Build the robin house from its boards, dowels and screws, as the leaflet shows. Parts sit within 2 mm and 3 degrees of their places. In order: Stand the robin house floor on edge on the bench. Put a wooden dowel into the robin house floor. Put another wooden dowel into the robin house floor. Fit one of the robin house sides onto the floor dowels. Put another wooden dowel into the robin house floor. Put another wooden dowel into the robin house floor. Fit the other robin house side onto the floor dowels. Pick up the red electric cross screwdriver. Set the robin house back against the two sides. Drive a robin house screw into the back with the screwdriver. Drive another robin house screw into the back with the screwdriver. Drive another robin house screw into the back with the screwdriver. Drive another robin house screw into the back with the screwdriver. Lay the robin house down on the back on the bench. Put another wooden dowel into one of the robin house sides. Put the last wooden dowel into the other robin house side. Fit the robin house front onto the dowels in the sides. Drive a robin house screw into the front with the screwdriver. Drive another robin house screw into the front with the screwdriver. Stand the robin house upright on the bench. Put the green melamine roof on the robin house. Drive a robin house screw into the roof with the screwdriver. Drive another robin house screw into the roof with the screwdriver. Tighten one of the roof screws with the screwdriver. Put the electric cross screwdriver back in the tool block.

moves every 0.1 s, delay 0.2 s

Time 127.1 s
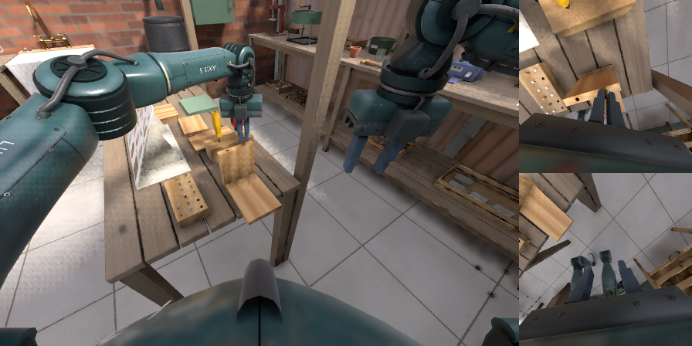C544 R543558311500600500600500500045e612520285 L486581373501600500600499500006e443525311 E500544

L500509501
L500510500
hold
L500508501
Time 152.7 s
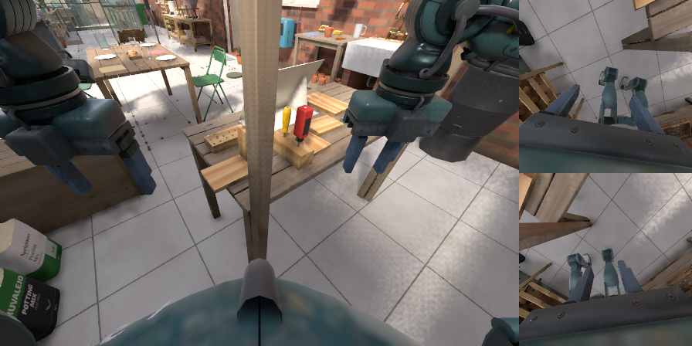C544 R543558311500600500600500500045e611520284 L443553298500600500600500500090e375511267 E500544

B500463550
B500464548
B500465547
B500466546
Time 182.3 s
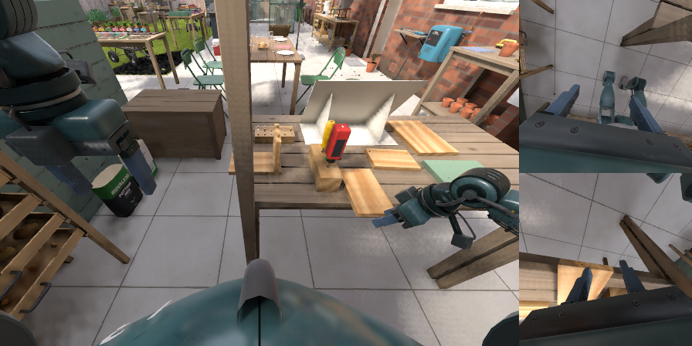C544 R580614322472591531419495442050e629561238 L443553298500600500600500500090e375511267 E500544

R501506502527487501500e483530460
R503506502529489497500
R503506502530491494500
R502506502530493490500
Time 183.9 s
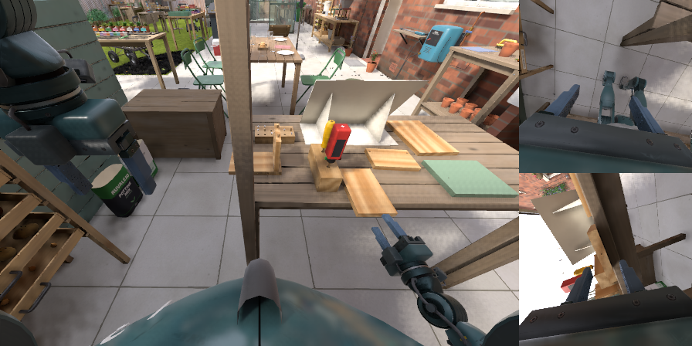C544 R585621326493506600490599493050e600591201 L443553298500600500600500500090e375511267 E500544

R500500500501501498500
R500500500
hold
hold
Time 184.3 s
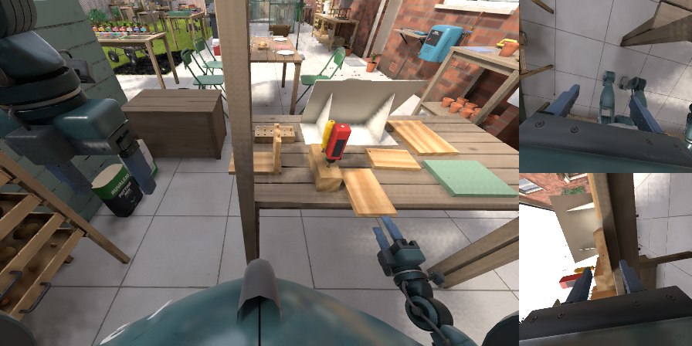C544 R585621326500500600500600500050e596595201 L443553298500600500600500500090e375511267 E500544

R500500504500500500490
R501500509
R501500516
R501500521500500501490
R500500525500501501500
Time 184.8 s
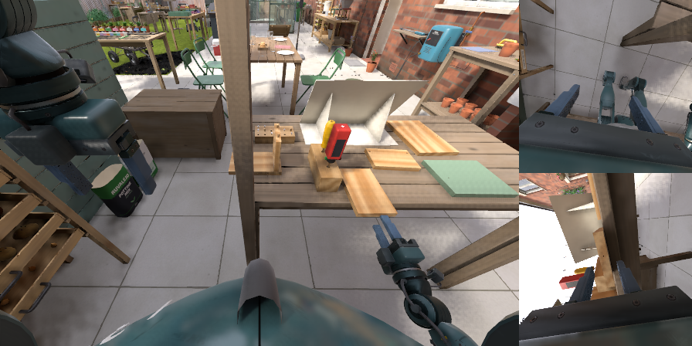C544 R585621327500500600500600500040e596596202 L443553298500600500600500500090e375511267 E500544

R501500526
R501500521
R501500516499500500500
R500500510
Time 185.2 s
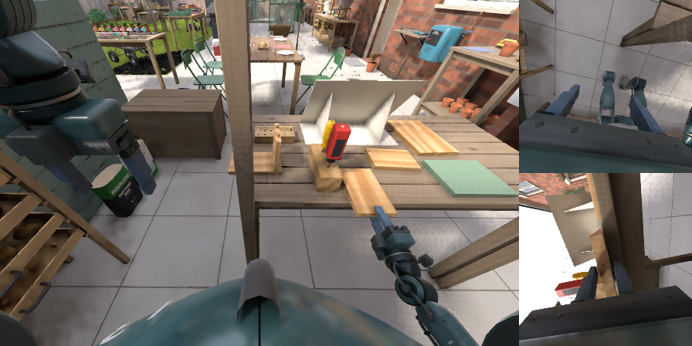C544 R585621337501499600499600501030e593601210 L443553298500600500600500500090e375511267 E500544

R500500506
hold
hold
R500500500500500500470
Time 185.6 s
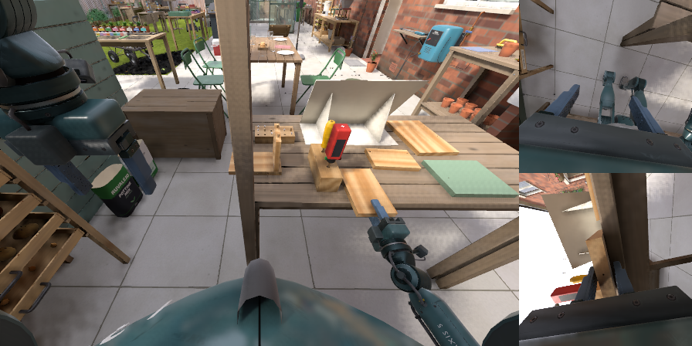C544 R586621342501500600500600500030e591604214 L443553298500600500600500500090e375511267 E500544

hold
hold
hold
hold
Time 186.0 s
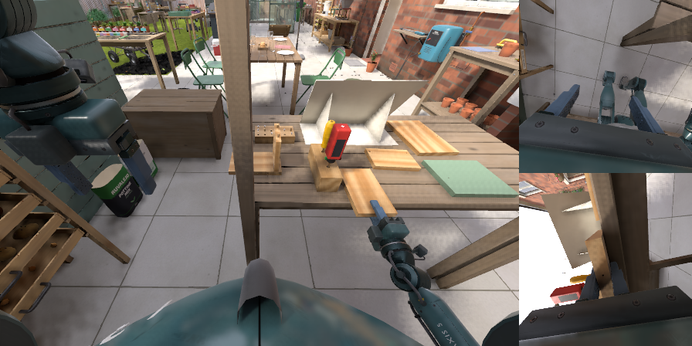C544 R586621342501500600500600500018e591604214 L443553298500600500600500500090e375511267 E500544

hold
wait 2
R500496500
R500490500
R500483500
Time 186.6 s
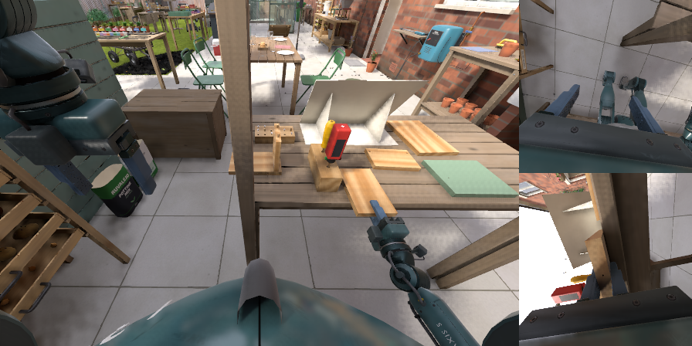C544 R586621342501499600499600501018e591604214 L443553298500600500600500500090e375511267 E500544

R500477497
R501474481
R502475464
R502479457
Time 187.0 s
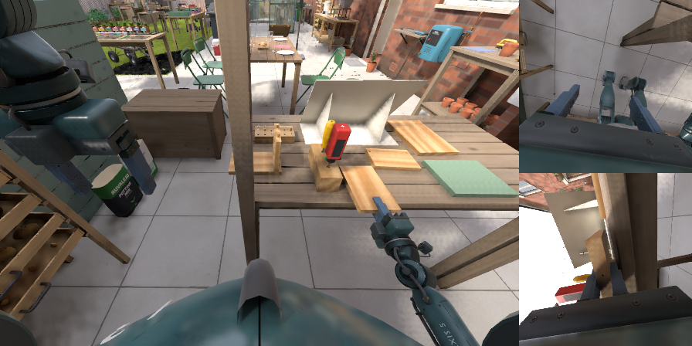C544 R586615342500501600500600499018e585606212 L443553298500600500600500500090e375511267 E500544

R502484461502499500500
R501489471
R500493481501499500500
R500496490
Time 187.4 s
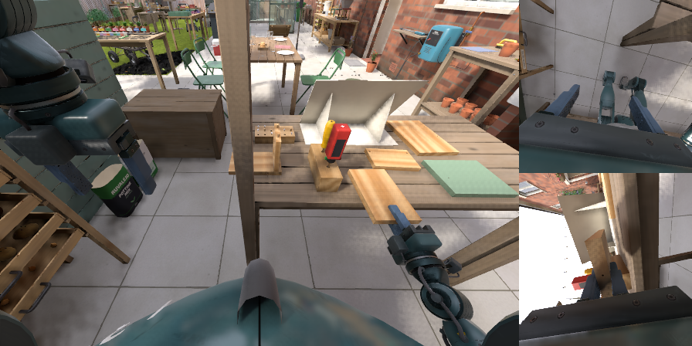C544 R587607326500501600500600499018e587597196 L443553298500600500600500500090e375511267 E500544

hold
hold
hold
hold
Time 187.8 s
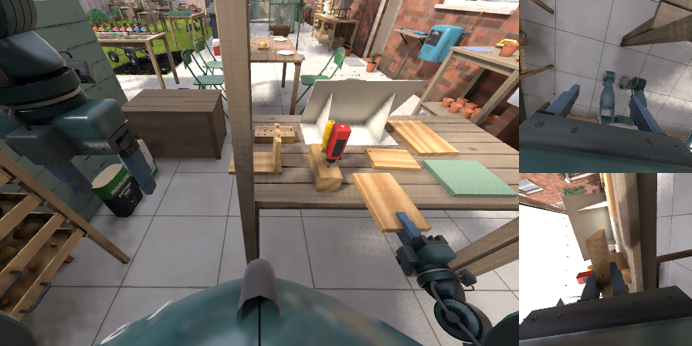C544 R587605320499501600500600499018e591592191 L443553298500600500600500500090e375511267 E500544

hold
R500500500501500500500e512494502
R500499500e522488505
Re528483507
Re532479511
R499499501e537475515
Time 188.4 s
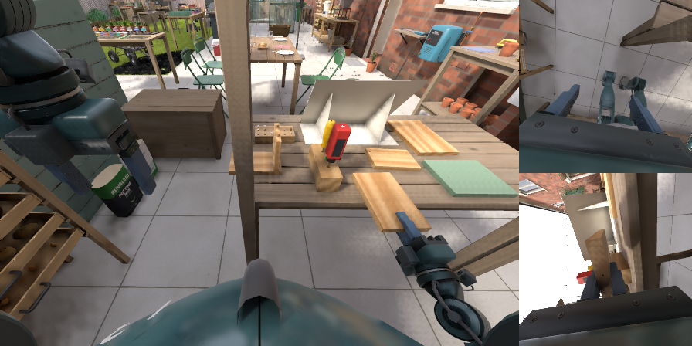C544 R587605320499500600500600500018e595589192 L443553298500600500600500500090e375511267 E500544

Re538473520
R500499501e536472524
R500498501501500499500e534471527
Re532471531
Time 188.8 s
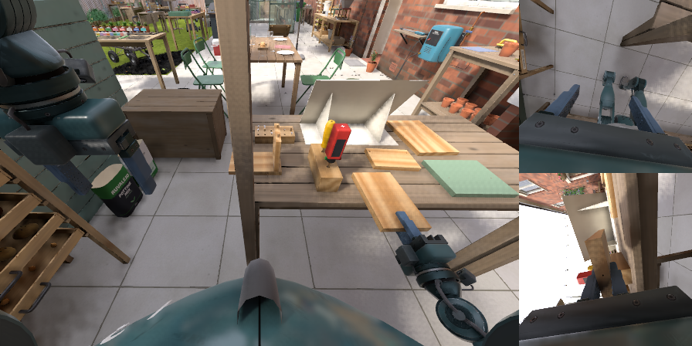C544 R587605321500500600499600500018e609580198 L443553298500600500600500500090e375511267 E500544

Re528471533
R499499501501499500500e524472535
R499498501e519475535
Re515478533
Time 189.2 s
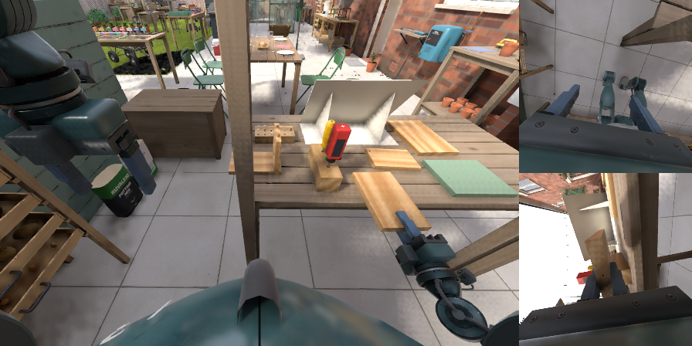C544 R587605320500501600500600499018e622567210 L443553298500600500600500500090e375511267 E500544

Re511481531
R500498501e508484526
R500498501501500500500e505488522
Re503491518
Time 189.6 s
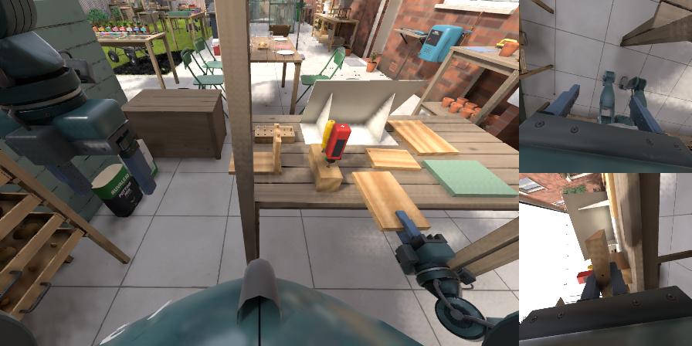C544 R587605320499501600500600499018e629558225 L443553298500600500600500500090e375511267 E500544

R500499500e502493514
Re501495511
hold
hold
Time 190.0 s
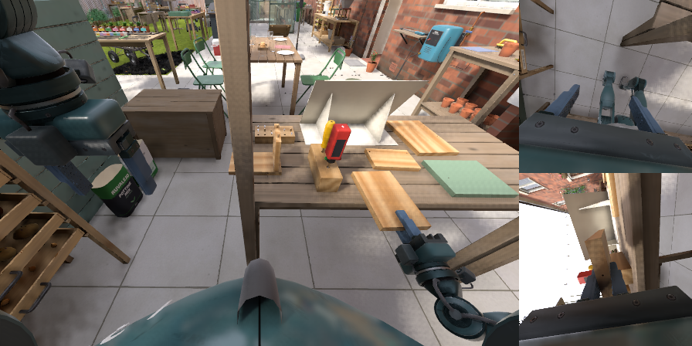C544 R587605321499500600500600500018e631553233 L443553298500600500600500500090e375511267 E500544

hold
hold
R500498500 L500499500
R500494500e500494502 L500494500e500495500
R500487500e500488502 L500487500e500488500
